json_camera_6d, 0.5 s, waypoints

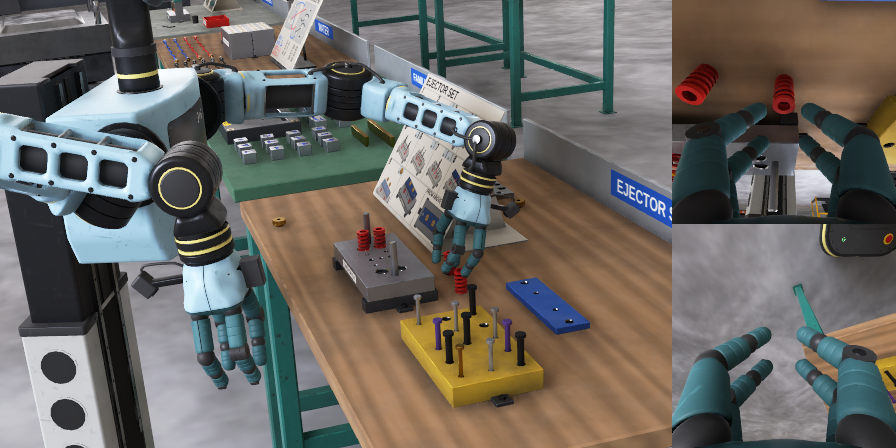R -106 156 1074, 22 92 32, 11 -35 93, 22, tips 19 -19 131, 19 19 131, -19 19 131, -19 -20 131. L 199 66 1671, -26 93 25, 24 32 -92, 31, tips 19 23 131, 19 -24 131, -19 -23 131, -19 23 131. Base. Camera 1521, -8 -94 -34
{"right": {"position": [-0.106, 0.156, 1.074], "rotation": [-0.970, 0.168, 0.175, 0.107, -0.349, 0.931], "gripper": 0.022, "thumb": [0.019, -0.019, 0.131], "index": [0.019, 0.019, 0.131], "middle": [-0.019, 0.019, 0.131], "ring": [-0.019, -0.020, 0.131]}, "left": {"position": [0.199, 0.066, 1.671], "rotation": [0.933, 0.179, 0.311, 0.245, 0.316, -0.917], "gripper": 0.031, "thumb": [0.019, 0.023, 0.131], "index": [0.019, -0.024, 0.131], "middle": [-0.019, -0.023, 0.131], "ring": [-0.019, 0.023, 0.131]}, "base": [0.000, 0.000, 0.000]}

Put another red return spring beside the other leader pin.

{"right": {"position": [-0.107, 0.156, 1.074], "rotation": [-0.970, 0.169, 0.175, 0.107, -0.348, 0.931], "gripper": 0.022, "thumb": [0.019, -0.019, 0.131], "index": [0.019, 0.019, 0.131], "middle": [-0.019, 0.019, 0.131], "ring": [-0.019, -0.020, 0.131]}, "left": {"position": [0.200, 0.078, 1.675], "rotation": [0.934, 0.176, 0.310, 0.244, 0.316, -0.917], "gripper": 0.029, "thumb": [0.019, 0.021, 0.131], "index": [0.019, -0.021, 0.131], "middle": [-0.019, -0.021, 0.131], "ring": [-0.019, 0.021, 0.131]}, "base": [0.000, 0.000, 0.000]}
